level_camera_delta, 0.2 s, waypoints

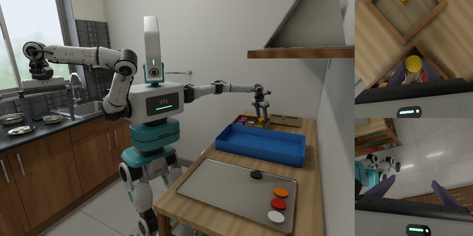R -486 255 757, 0 100 0, -79 0 -61, 128. L 642 552 1533, 26 96 11, 43 -1 -90, 55. Base. Camera 614, -1 32 95, 100 3 0

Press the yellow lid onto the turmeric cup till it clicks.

R500500500 L500507500500500500492 B500500500
